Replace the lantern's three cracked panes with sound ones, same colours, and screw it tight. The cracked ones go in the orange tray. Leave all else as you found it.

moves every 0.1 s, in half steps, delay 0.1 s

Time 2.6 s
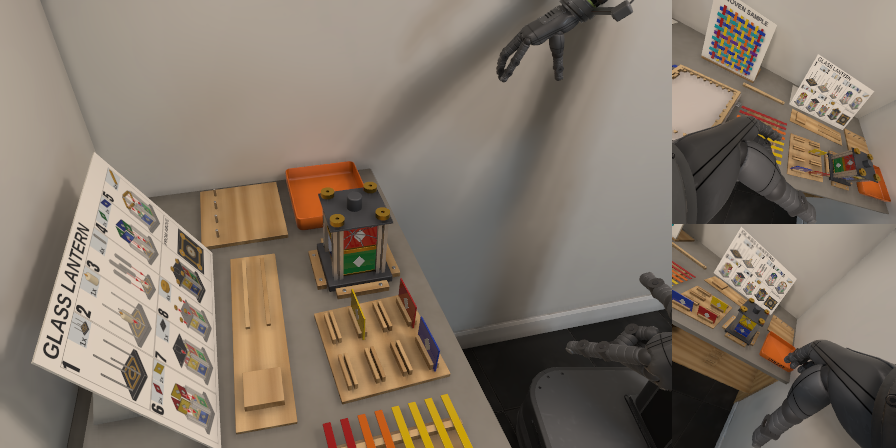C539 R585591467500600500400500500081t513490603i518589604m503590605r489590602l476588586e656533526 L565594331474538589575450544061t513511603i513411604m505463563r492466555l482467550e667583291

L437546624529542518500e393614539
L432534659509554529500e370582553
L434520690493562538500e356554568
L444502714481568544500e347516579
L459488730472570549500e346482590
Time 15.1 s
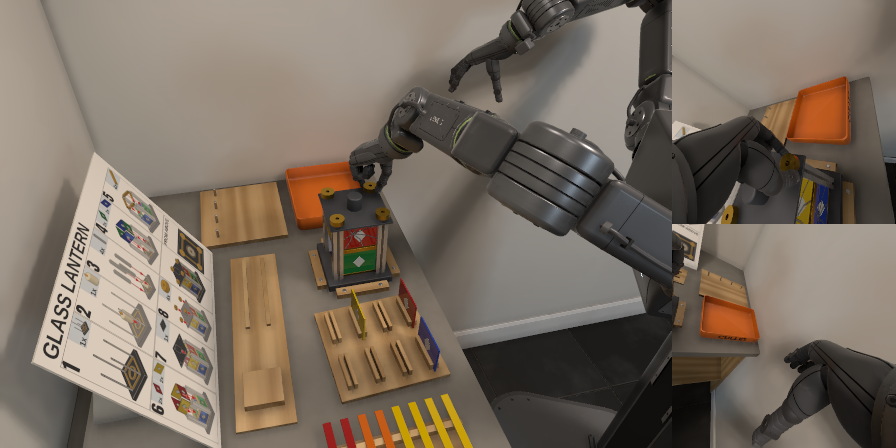C539 R568610492500600500415500553081t513490603i518589604m503590605r489590602l476588586e659563509 L513632441500600500584500446009t513476604i513444605m506463553r492466549l482467544e553571356

L501498497500498500500t500499500i500500501m500501501r500501501l500501501
Lt500501500i500499500
Lt500501500i500499500
Lt500501499i500498499
Lt500502500i500498500
Li500498500
Li500499500
Lt500502500i500501500m500500503r500500502l501500501
Li500501500m500500505l501500503
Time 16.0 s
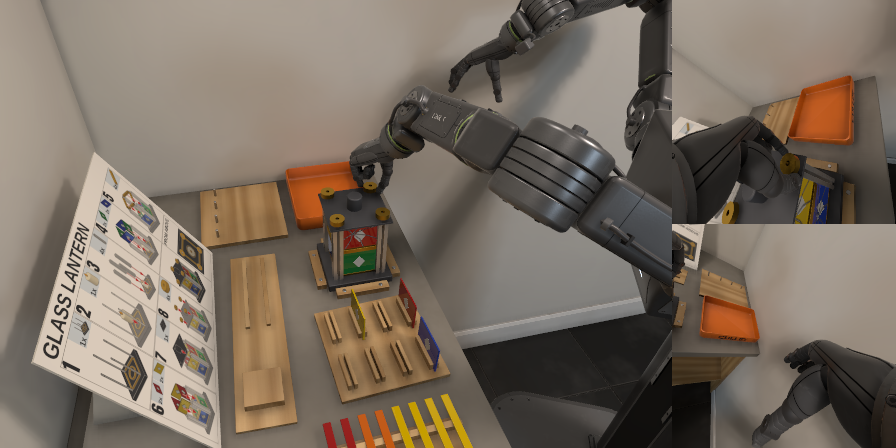C539 R568610492500600500415500553081t513490603i518589604m503590605r489590602l476588586e659563509 L513632441500600500585500448015t512480604i513440605m506464554r492467549l482467545e553570357

L496500487t500501500m500500505r500499504
L486500471m500500505
L471498469m500500502r500499503l500500502
L456498487m500500502r500500502
L457496504m500500502
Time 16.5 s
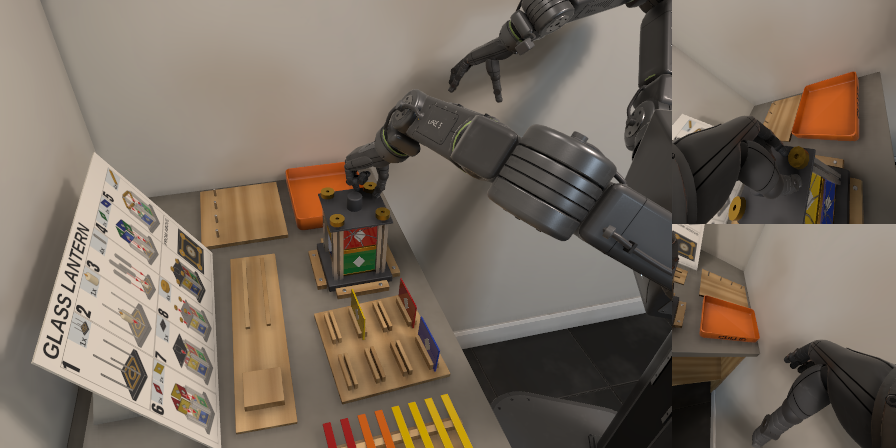C539 R568610492500600500415500553081t513490603i518589604m503590605r489590602l476588586e659563509 L510632437500600500585500448016t512481604i513441605m506464561r492466554l482467548e552571354

L473498509r500500501l500500501
hold
hold
hold
hold
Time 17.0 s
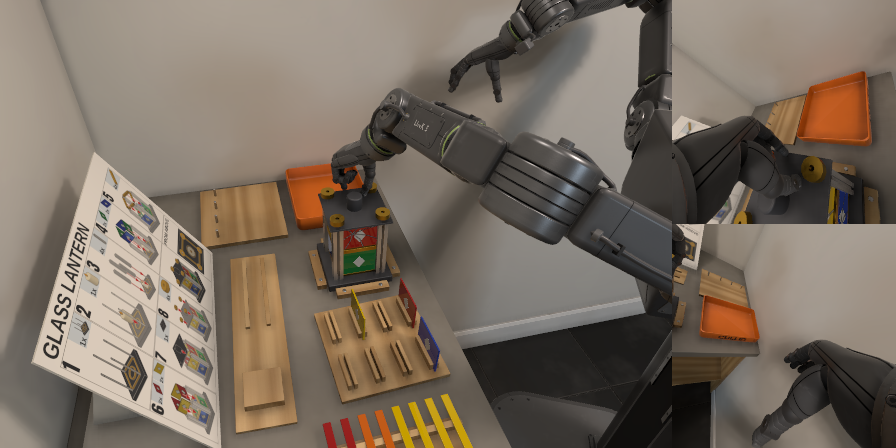C539 R568610492500600500415500553081t513490603i518589604m503590605r489590602l476588586e659564510 L505632439500600500585500448016t512481604i513441605m506464562r492466555l482467550e551574356

L501500497
hold
R501498497
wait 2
L502498499
L506498504
L528498514e507490516
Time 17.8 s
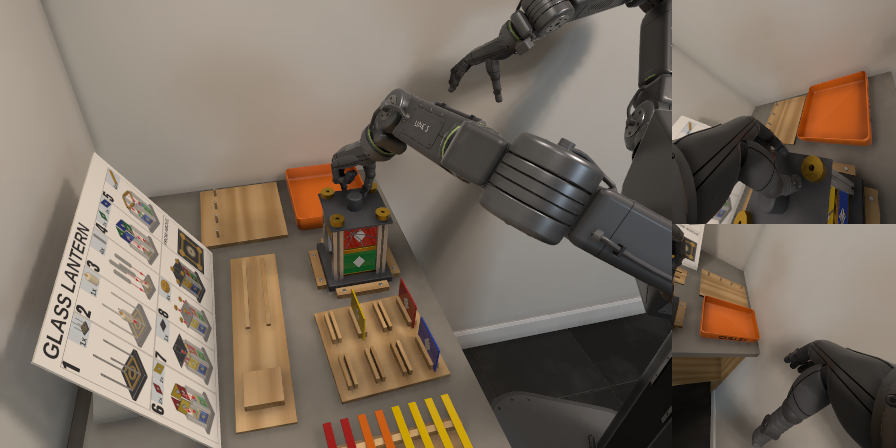C539 R568610492500600500415500553081t513490603i518589604m503590605r489590602l476588586e658563509 L505632439500600500585500448016t512481604i513441605m506464562r492466555l482467550e551574356

L547498527e514482525
L545498546
L536496558t505500501
L552498531t511496501
L566500491t512489500
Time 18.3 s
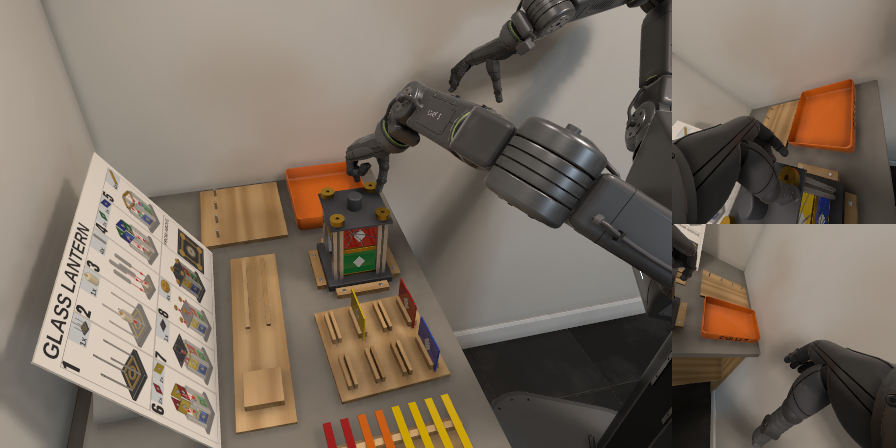C539 R568610491500600500415500553081t513490603i518589604m503590605r489590602l476588586e658564509 L512632446500600500585500448023t508488605i513441605m506464562r492466555l482467550e553572361

L539500458t504495500
L495496445t500499500
L473496437t498500500
L473500437t498501500e484516444
L453502465
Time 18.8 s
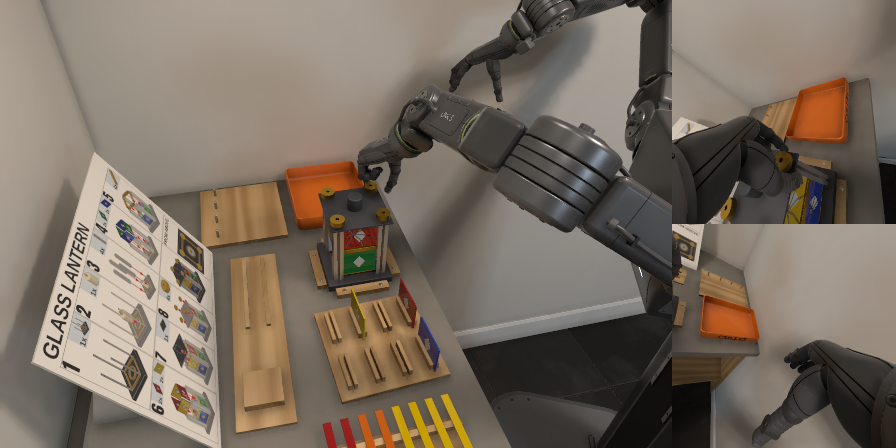C539 R568610492500600499415500553081t513490603i518589604m503590605r489590602l476588586e659563509 L516632439499600500585501447019t514480605i514433606m506464563r492466555l482467550e553569355

L436500504i499512499
L464496537i500505499
L510500549i500501500
L532500559
L532498559i500499500
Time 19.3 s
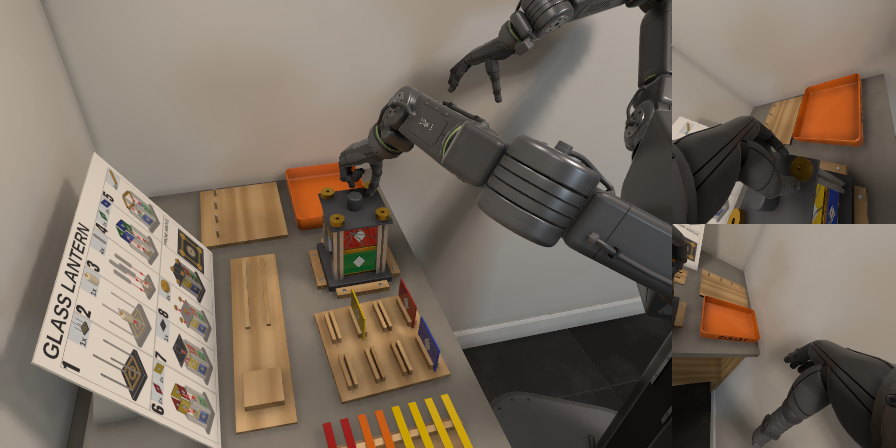C539 R568610492500600500415500553081t513490603i518589604m503590605r489590602l476588586e658563509 L509632441500600500586500448017t506483604i512442605m506464563r492466555l482467550e551575356

L550498530t510494500e513486527
L566498489t509489499e516466484
L539498458t503495499
L495496447t500499500
L473496437t498501500
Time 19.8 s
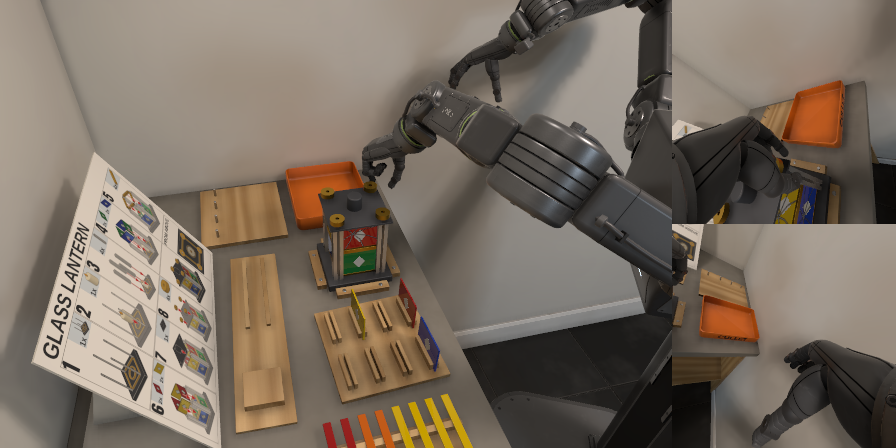C539 R568610492500600499415500553081t513490603i518589604m503590605r489590602l476588586e658564509 L518632443499600500585501448014t514479604i513441605m506464563r492466555l482467550e553571358

L473500435
L452502463
L437500506i500511499e488526529
L464498537i500504499
L510498549i500501500
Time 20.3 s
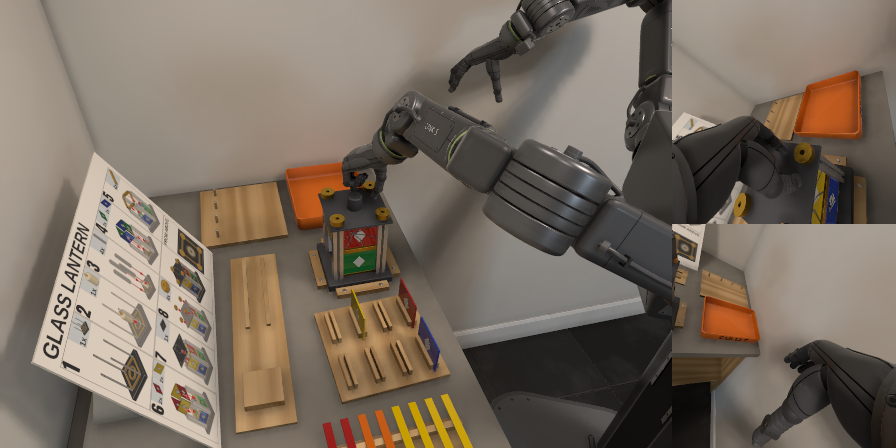C539 R568610491500600500415500553081t513490603i518589604m503590605r489590602l476588586e658563509 L508632437500600500585500448015t512480604i513441605m506464563r492466555l482467550e551573352

L532500559i500499500
L532498559
L550498530t510495501
L566498491t511489500e514470485
L539498460t504494500e508472460
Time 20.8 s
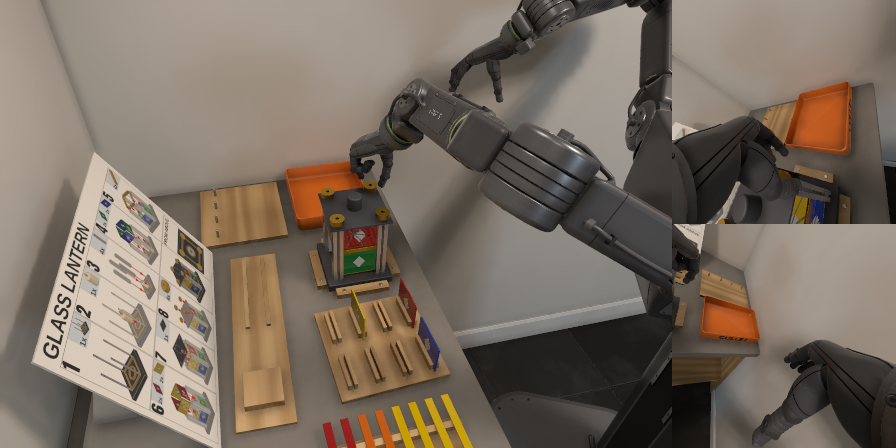C539 R568610492500600500415500553081t513490603i518589604m503590605r489590602l476588586e658563509 L514632447500600500585500448018t512483605i513441605m506464563r492466555l482467550e552574362

L495498447t500499500e499490458
L475496437e493500452
L473500435e494502449
L453500465i499506500e490514482
L437500506i499511499e486530528
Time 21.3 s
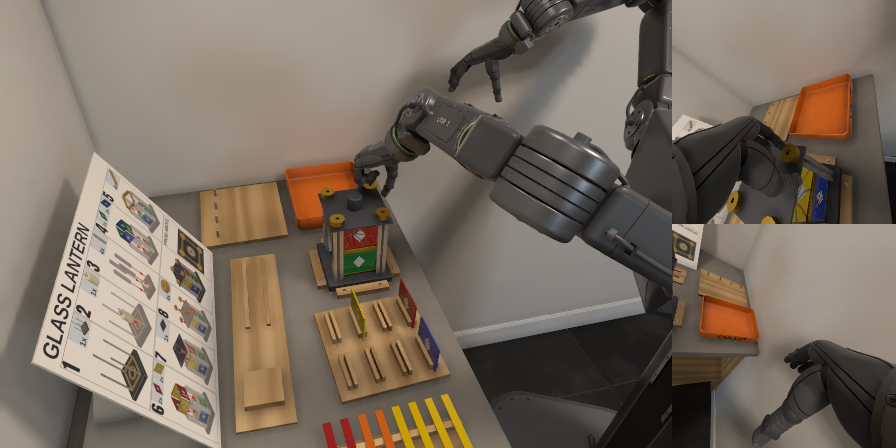C539 R568610492500600499415500553081t513490603i518589604m503590605r489590602l476588586e658563509 L514632436499600500585500448018t513480605i513435606m506464563r492466555l482467550e552571352

L464498539i500504500
L510500549i500501500
L531498557i500499500
L532498559
L552498531t510495500
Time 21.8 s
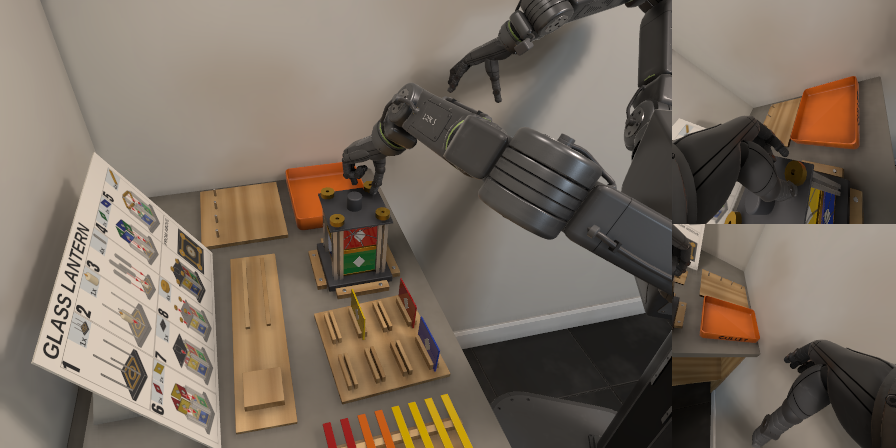C539 R568610491500600500415500553081t513490603i518589604m503590605r489590602l476588586e658563509 L510632443500600500585500448023t504488604i513441605m506464563r492466555l482467550e551574358

L569500492t511488500e514470485
L539500460t504494499e508472460
L495498447t500499500e499490458
L473496435t498501500e493500452
L473498435
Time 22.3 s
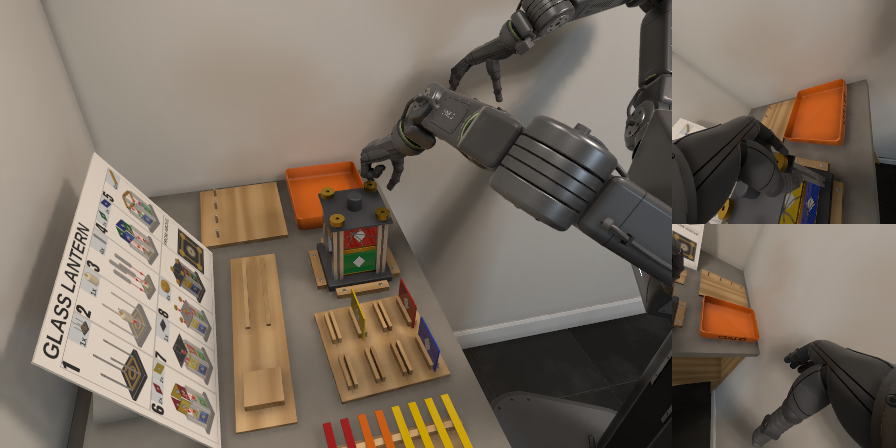C539 R568610492500600500415500553081t513490603i518589604m503590605r489590602l476588586e658563509 L517631442499600501585501448016t514480604i514439606m506464563r492466555l482467550e553570357

L452500463
L437500506i499511499
L464498539i500504500
L510500551i500501500
L532500559e511498553
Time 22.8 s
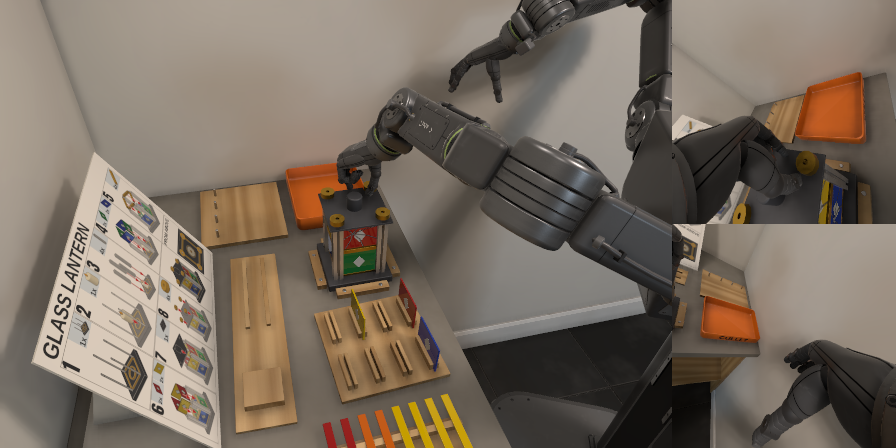C539 R568610491500600500415500553081t513490603i518589604m503590605r489590602l476588586e658563509 L508632439500600500585500448015t512481604i512442605m506464563r492466555l482467550e551574355

L532498559e512500557
L552498529t510495501e513486527
L568498490t511488500e513470483
L539500460t504494499e505474458
L495498447t500498500
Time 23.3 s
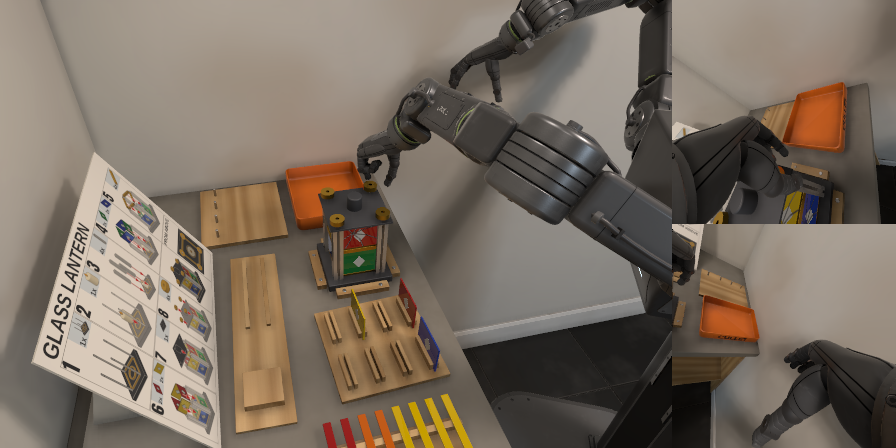C539 R568610492500600499415500553081t513490603i518589604m503590605r489590602l476588586e659564509 L518632446499600500585500448015t514480605i513441605m506464563r492466555l482467550e553571361

L473498437t498501500
L480500431
L491500440
Li499511499
Li500506499
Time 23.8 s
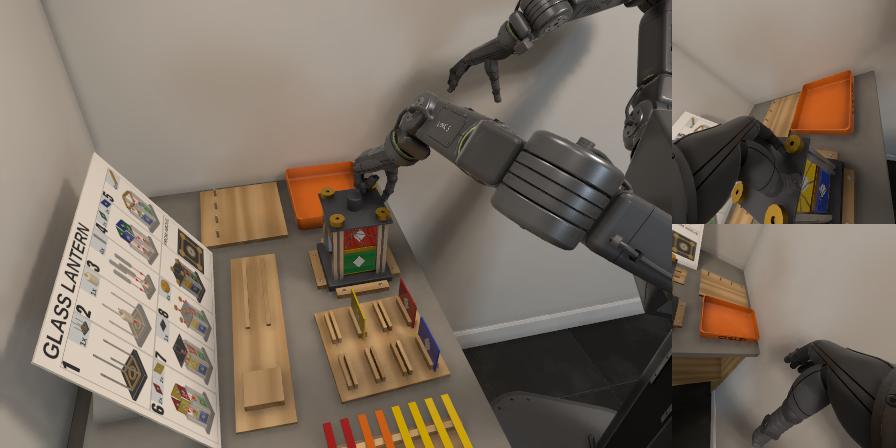C539 R568610492500600500415500553081t513490603i518589604m503590605r489590602l476588586e658563509 L514632433500600500585501448016t513481605i512439606m506464563r492466555l482467550e552570349

Li500501500
hold
hold
hold
hold
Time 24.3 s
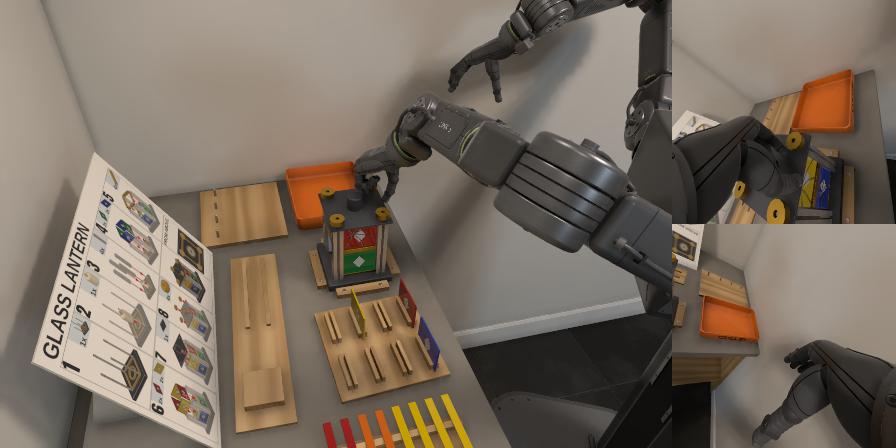C539 R568610492500600499415500553081t513490603i518589604m503590605r489590602l476588586e658563509 L515631433500600500585500448015t513481605i512441605m506464563r492466555l482467550e553570349

hold
hold
hold
hold
hold
L464500518
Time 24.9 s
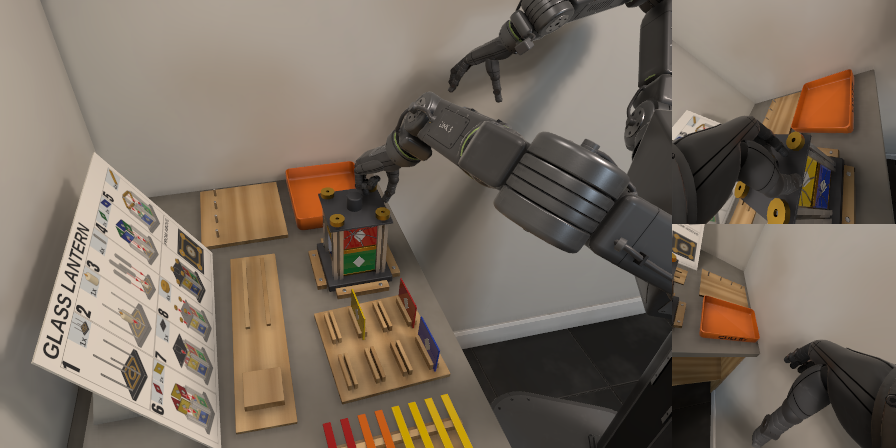C539 R568610492500600500415500553081t513490603i518589604m503590605r489590602l476588586e658563509 L515631433500600500585500448015t513481605i512441605m506464563r492466555l482467550e553570349

L435498540e487532557
L457500550e493524561
L505500549500500500500
L530498553
L534496558
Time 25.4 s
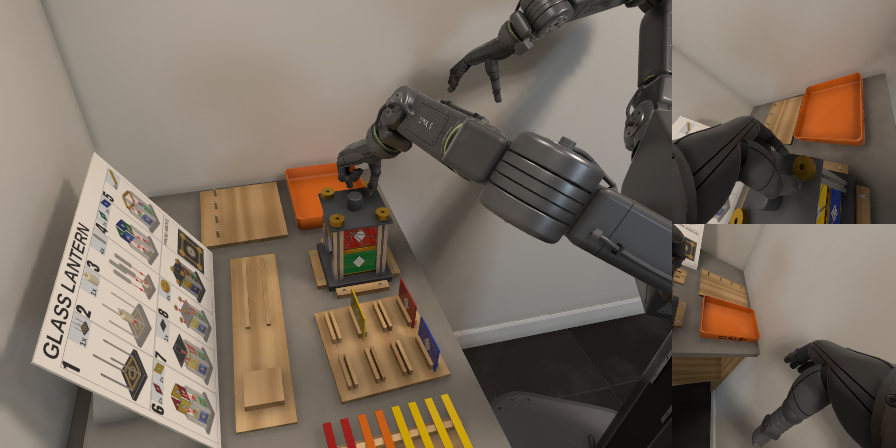C539 R568610492500600500415500553081t513490603i518589604m503590605r489590602l476588586e658563509 L508632440500600499585499448017t509482604i512441605m506464563r492466555l482467550e551573357

L552496531t510495500
L568498490t511488500e515468482
L539500458t504494500
L495498445t500499500
L473498435t498501500
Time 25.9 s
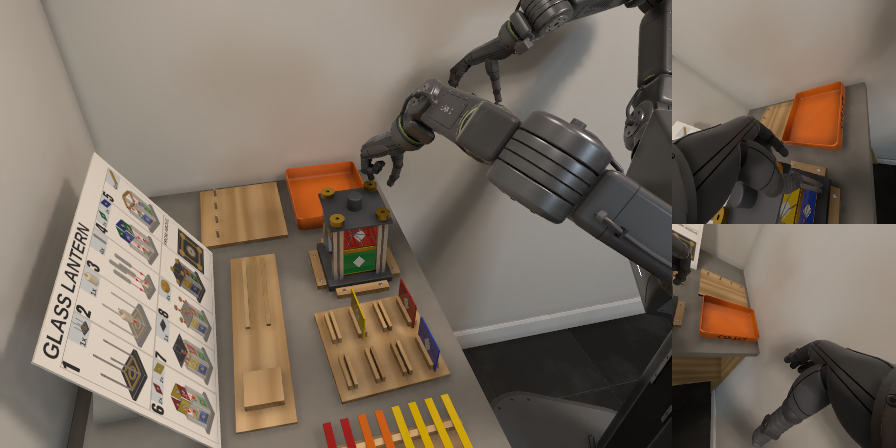C539 R568610492500600499415500553081t513490603i518589604m503590605r489590602l476588586e658564509 L518631444500600500585500448014t515479604i512441605m506464563r492466555l482467550e554570359

L471500436
L452502463
L437498506i500511499e488526529
L464496537i500504499
L510498551i500501500
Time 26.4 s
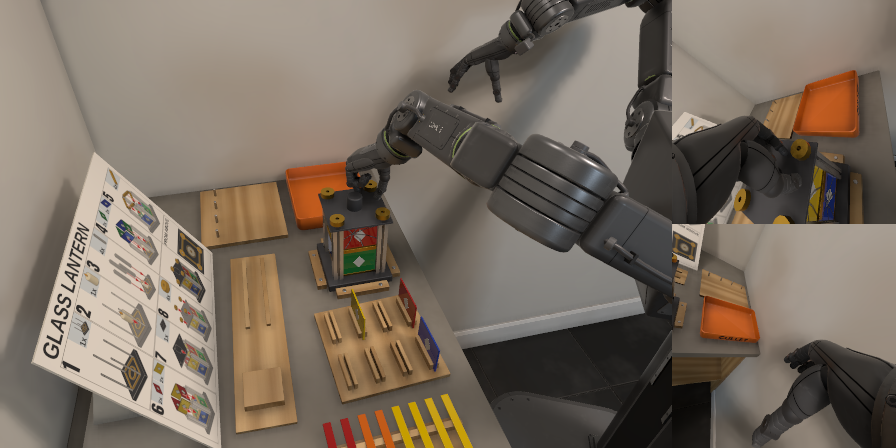C539 R568610491500600500415500553081t513490603i518589604m503590605r489590602l476588586e658563509 L510631436500600500585500448015t513480604i512441605m506464563r492466555l482467550e552572352

L532498559i500499500
L532498559
L550498530t510495500
L566500489t510489500e515468482
L539498458t504494500
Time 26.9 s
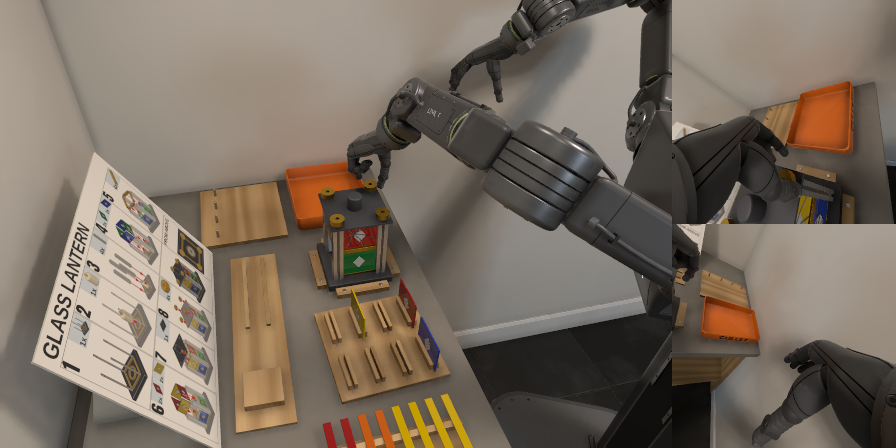C539 R568610491500600500415500553081t513490603i518589604m503590605r489590602l476588586e658563509 L513631446500600500585500448020t511485605i513441605m506464563r492466555l482467550e553573362

L495496447t500499500
L473498437
L473500435t498501500
L452502463
L437498506i499511499e488528527
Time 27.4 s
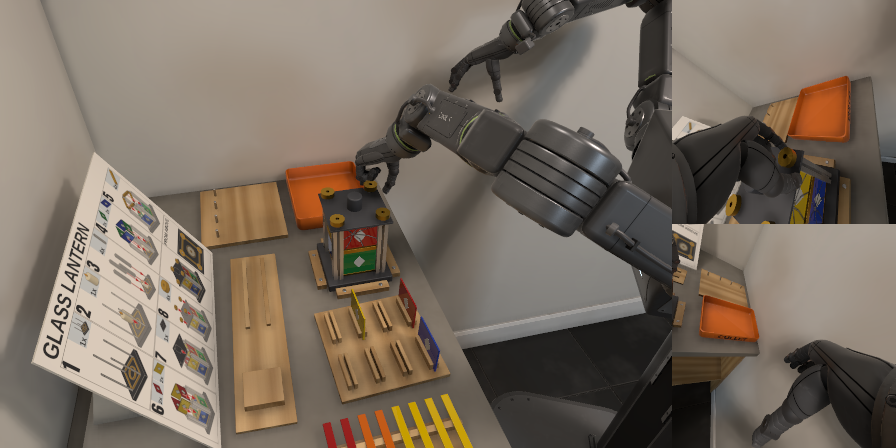C539 R568610492500600499415500553081t513490603i518589604m503590605r489590602l476588586e658563509 L515631438500600500585500448019t513480604i513432606m506464563r492466555l482467550e553570352

L464498539i500504500e494520552
L510498551i500501500
L531500557
L532498559
L550498530t510495500
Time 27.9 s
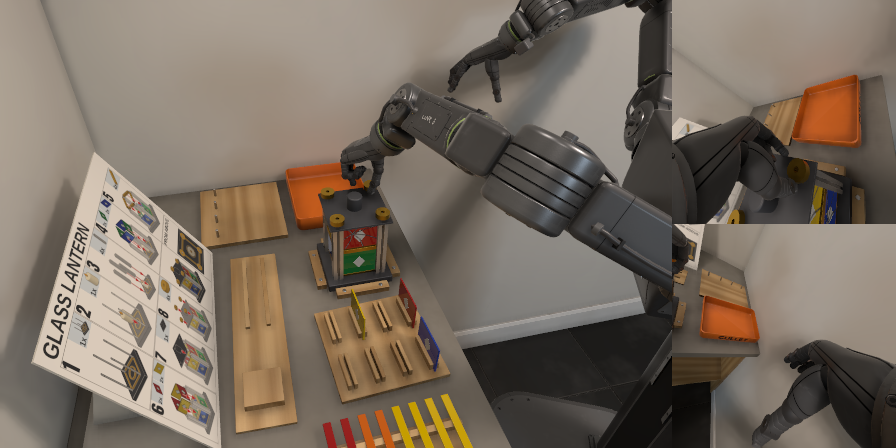C539 R568610492500600500415500553081t513490603i518589604m503590605r489590602l476588586e658563509 L510631442500600499586499448020t504485604i513441605m506464563r492466555l482467550e552573358

L566498491t511489500e515468482
L539498460t504494499
L495498447t500499500
L475498437
L473500435
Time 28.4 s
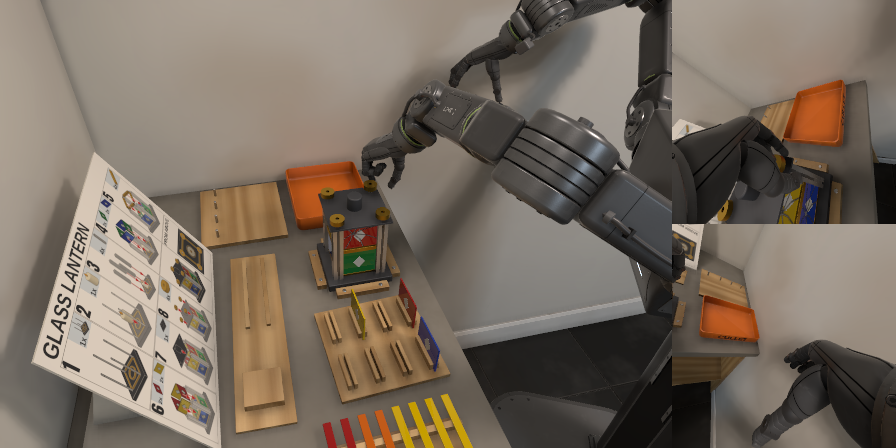C539 R568610492500600499415500553081t513490603i518589604m503590605r489590602l476588586e658563509 L518631442500600500585500448014t514479604i513441605m506464563r492466555l482467550e554569357

L452502463
L437498506i500510499e488528529
L464498539
L510498551i500501500
L531500557i500499500
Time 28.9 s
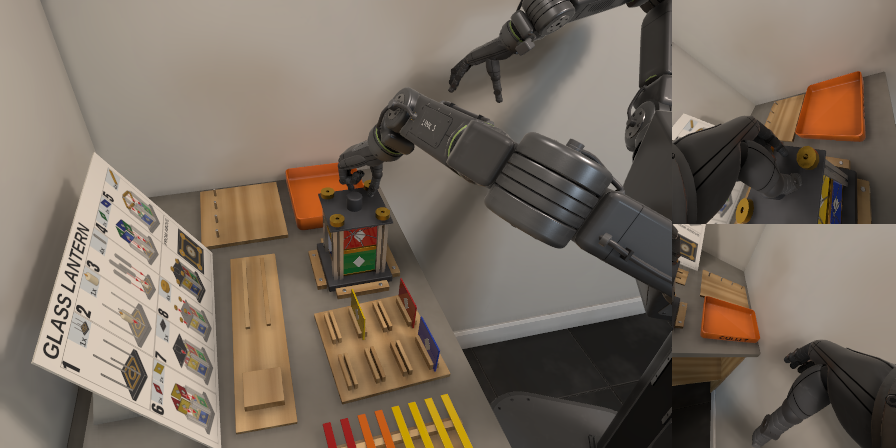C539 R568610491500600500415500553081t513490603i518589604m503590605r489590602l476588586e658564509 L507631438500600500585500448015t513480604i512442605m506464563r492466555l482467550e552573355

L528498560
L529498537t507493500
L530500503t503490499
L519500467t501496499e503480470
L498496450t500499500
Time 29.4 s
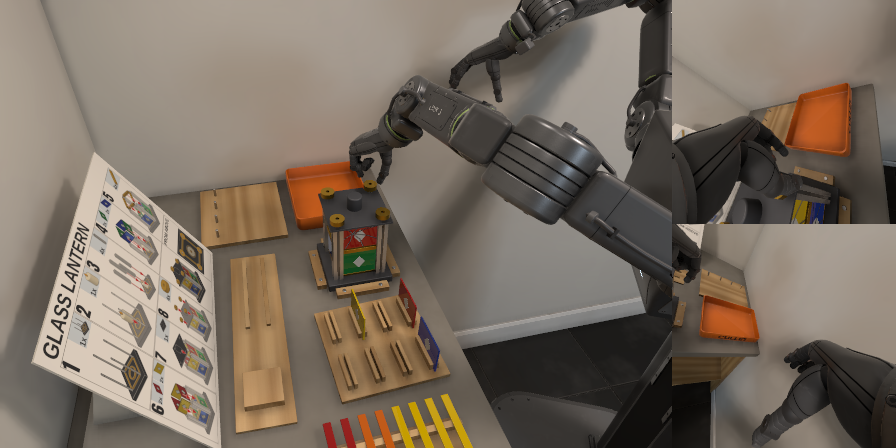C539 R568610492500600499415500553081t513490603i518589604m503590605r489590602l476588586e658564509 L514631447500600499585500448016t513481605i512441605m506464563r492466555l482467550e553573363

L491498461t499501500
L493498479
hold
hold
hold
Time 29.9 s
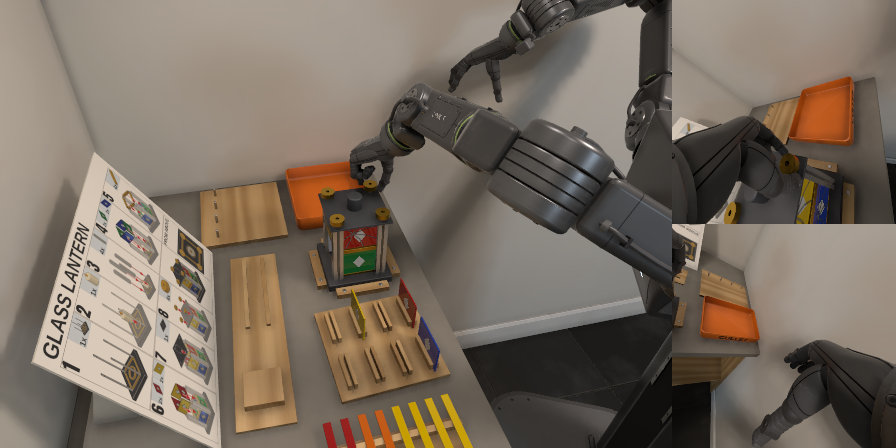C539 R568610492500600500415500553081t513490603i518589604m503590605r489590602l476588586e658563509 L513631441500600500585500448015t513480604i512441605m506464563r492466555l482467550e553571357

hold
hold
L501498497
hold
L501498497
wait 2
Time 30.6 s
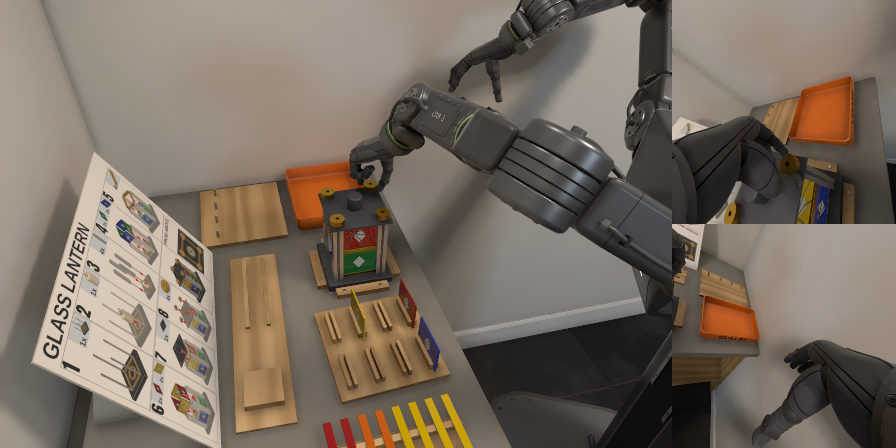C539 R568610492500600500415500553081t513490603i518589604m503590605r489590602l476588586e658563509 L513631441500600500585500448015t513480604i512441605m506464563r492466555l482467550e553571357

Lt500496500i500505500
hold
Lt500496500
Lt500498499
Lt500493498i501508498m500500498r499500499l500500499
Lt501488497i502512496m500500497r499500497l500500498
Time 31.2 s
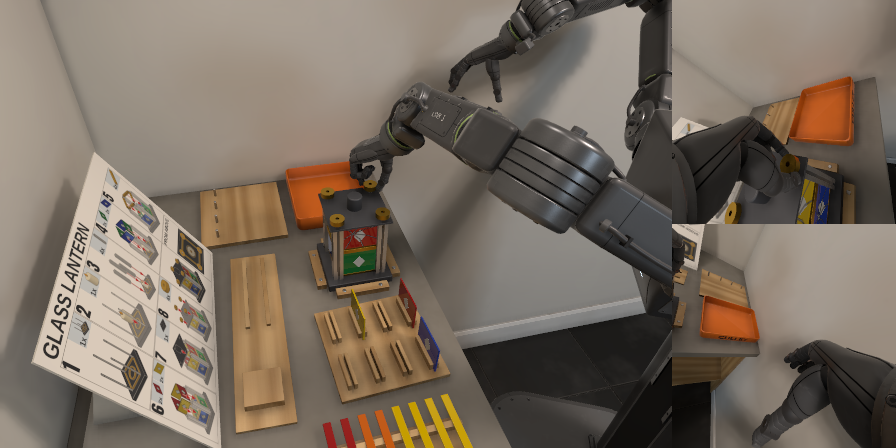C539 R568610492500600500415500553081t513490603i518589604m503590605r489590602l476588586e658563509 L513631441500600500585500448012t513478604i512443606m506464563r492466555l482467550e553571357

L501498497t501487497i502513496l501500498
L501494497t501486496i502513496m500500497l501499498
L501490497m500500497r500500498l501499498
L501488497r500500498
L501488497t501487497m500500497r500500498l500500498
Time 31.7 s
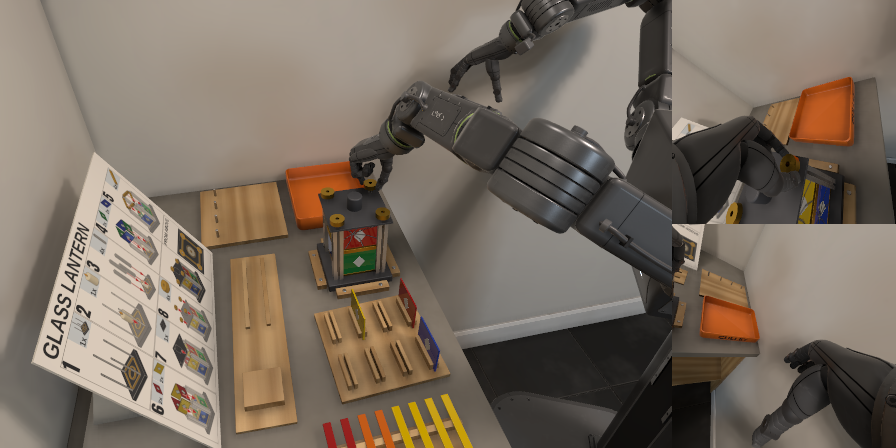C539 R568610492500600500415500553081t513490603i518589604m503590605r489590602l476588586e658563509 L513630441500600500585500448010t513477604i513445605m506464558r491466552l483467547e553571357

hold
Lm500500497r500500498l500500498
hold
hold
L501482497m500499499r500499498l500499499
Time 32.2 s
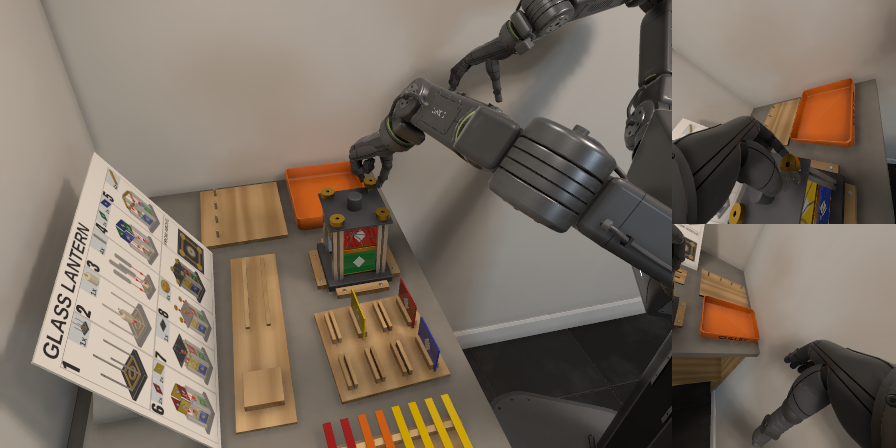C539 R568610492500600500415500553081t513490603i518589604m503590605r489590602l476588586e658563509 L513629441500600500585500448011t513477604i513445605m506464554r492466549l482466544e553570357

L500466494
L493446485
L485440473
L469452451e503490465
L454474429
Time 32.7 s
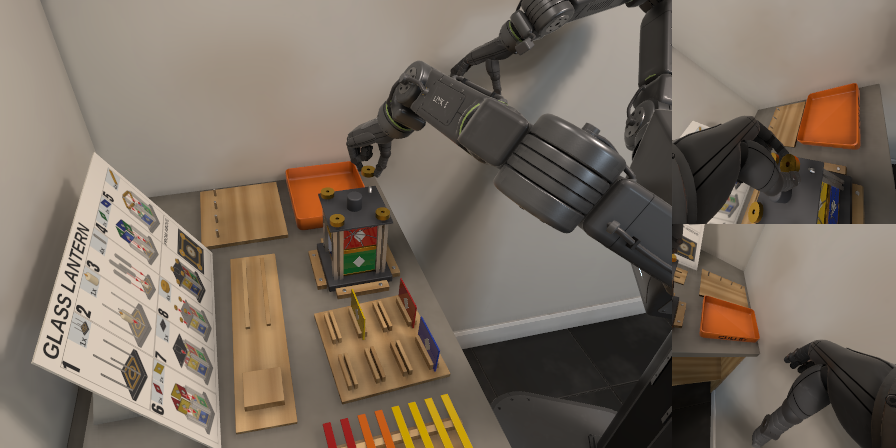C539 R568610492500600500415500553081t513490603i518589604m503590605r489590602l476588586e658563509 L511621438500600500585500448011t513477604i513445605m506463553r492465548l482466543e554569355

L439500409
L430516397
L426524390e487532427
L425526386e490532430
L425526388
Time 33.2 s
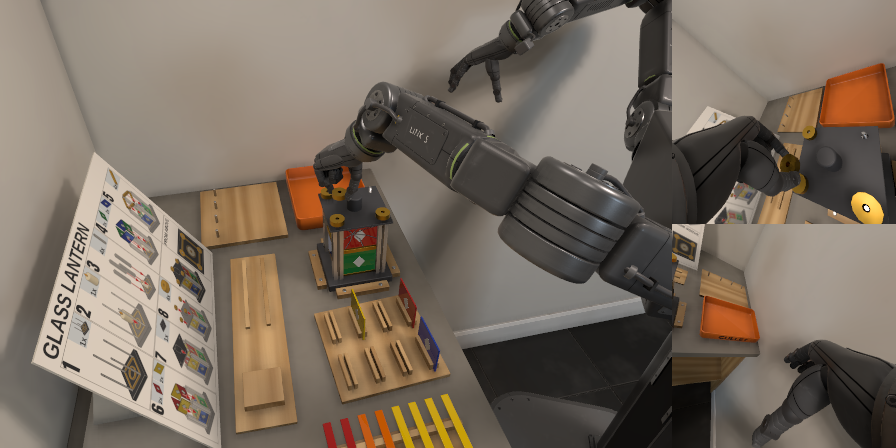C539 R568610492500600500415500553081t513490603i518589604m503590605r489590602l476588586e658564509 L497622419500600500585500448011t513477604i513445605m506463553r492465548l482466543e552572341

L425526386
L425526386
L425526386e493542452
L426532390e494542462
L427542393e493544471
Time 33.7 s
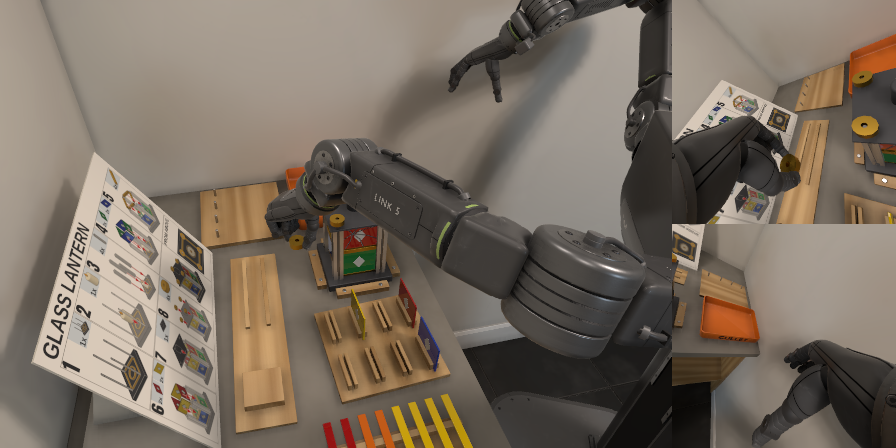C539 R568610492500600500415500553081t513490603i518589604m503590605r489590602l476588586e659564509 L480628394500600500585500448011t513477604i513445605m506463553r492465548l482466543e550580327

L434558400
L439574409
L449594422
L461608439
L476616457e489562499
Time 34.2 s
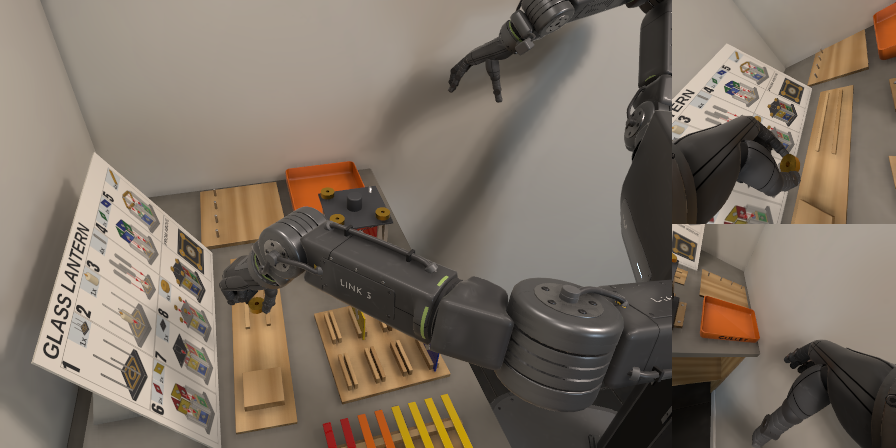C539 R568610491500600500415500553081t513490603i518589604m503590605r489590602l476588586e659564509 L466643375500600500585500448011t513477604i513445605m506463553r492465548l482466543e548592321

L486612475e488556508
L494588489
L501562496
L501532497
hold
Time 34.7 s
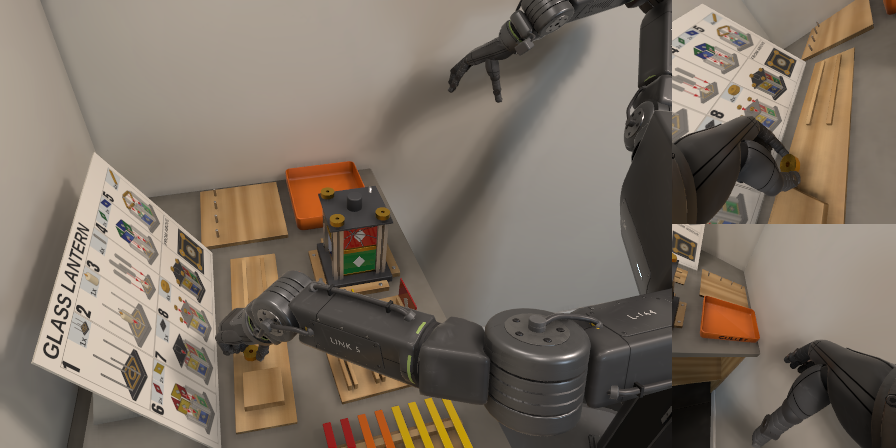C539 R568610491500600500415500553081t513490603i518589604m503590605r489590602l476588586e659564509 L464663370500600500585500448011t513477604i513445605m506463553r492465548l482466543e547603322

hold
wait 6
L503498503
hold
hold
hold
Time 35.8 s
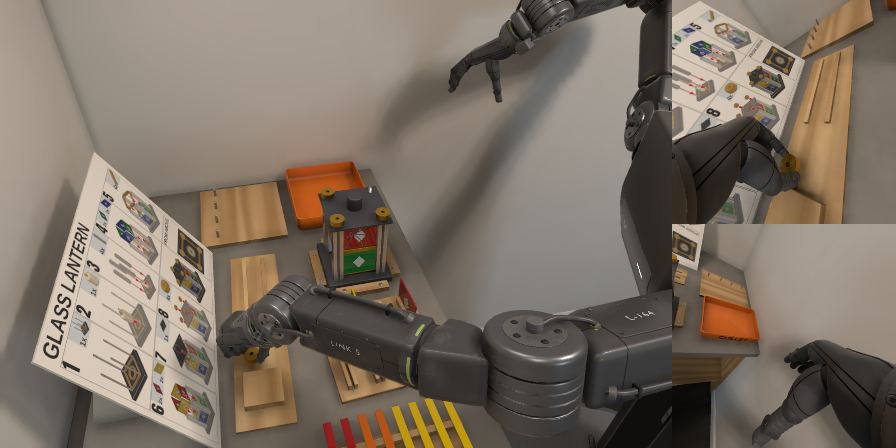C539 R568610491500600500415500553081t513490603i518589604m503590605r489590602l476588586e659564509 L463664371500600500585500448011t513477604i513445605m506463553r492465548l482466543e546604322

hold
L501504504
L498512507
L496518508
L497516505
L501510502
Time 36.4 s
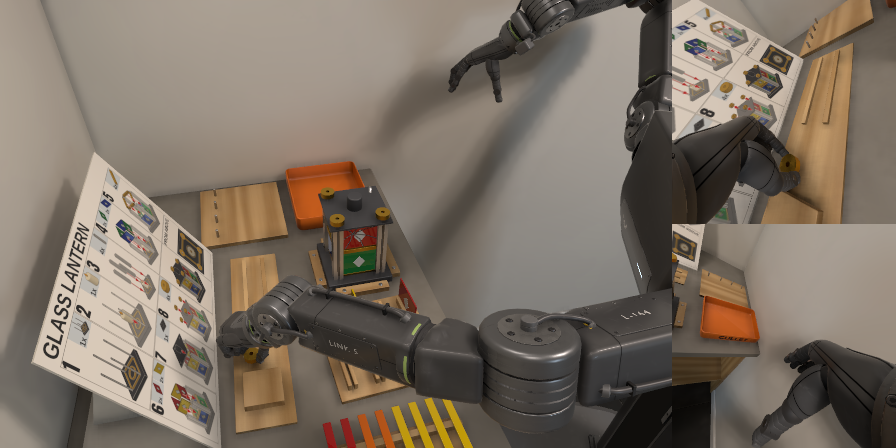C539 R568610491500600500415500553081t513490603i518589604m503590605r489590602l476588586e659564509 L463666372500600500585500448011t513477604i513445605m506463553r492465548l482466543e546605323

L502504499t501489497i502509498m500499499r500499499
Lt500496499i500503499m500500499r500499500
Lt500501500i500499500m500501500r500501500
Lt500502500m500501501r500501500
Lt500502500i500499500
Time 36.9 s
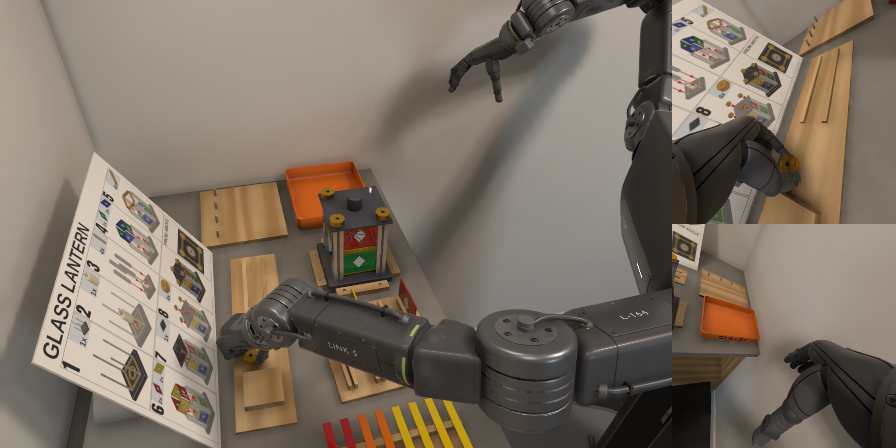C539 R568610491500600500415500553081t513490603i518589604m503590605r489590602l476588586e659564509 L463667372500600500585500448013t513478604i512443605m506463553r492465548l482466543e546606324

Lt500502500i500498500
Lt500506500i500494500m500500501r500500501l500500501
Lm500500505r500500503l500501503
Lr500501503
Lm499500505r500501505l501502503
Lm499500504l501502503
